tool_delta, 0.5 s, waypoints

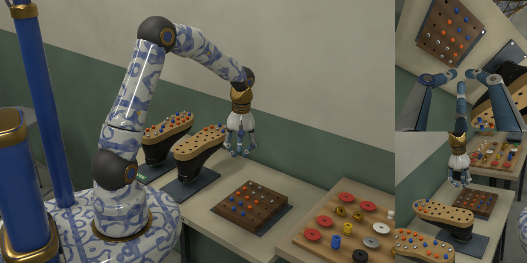R 119 689 1151, -1 100 -1, -82 0 57, 19, tips 0 -18 147, 15 9 146, -15 9 147. Base. Camera 862, -1 47 88, 100 2 0

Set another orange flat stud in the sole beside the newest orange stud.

R541412589501500508499t500500500i501500500m500500500 B500500500
